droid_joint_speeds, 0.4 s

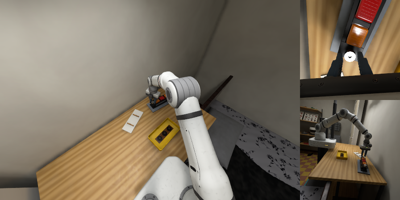R joints -61 54 74 0 53 -132, 385 574 965, 0 -1 -100, 22 -98 1, 32. Torso joints 606. Base. Head 45 50. Camera -22 205 1633, 46 45 -77, 71 -71 0

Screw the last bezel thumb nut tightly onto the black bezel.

[0.00, 0.00, 0.00, 0.00, 0.01, -0.57, 0.88, 0.000, 0.000, 0.000, 0.000, 0.00, 0.00]
